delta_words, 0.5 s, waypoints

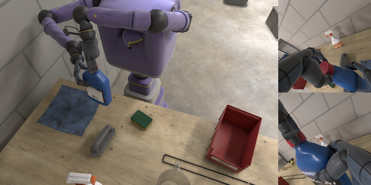R -247 700 612, 82 36 -45, -48 -2 -88, 53, tips 16 5 106, 26 74 106, 7 74 106. L -216 605 600, 1 100 -1, -32 2 95, 34, tips 17 -16 106, 26 -66 107, 7 -66 107. Camera 980, -3 80 60, 100 3 0

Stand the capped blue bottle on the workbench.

R left 1 tipaway 0 open 22t500484498i500515500m500513500 L right 0 tipaway 0 close 15t503464487i500527490m500516496
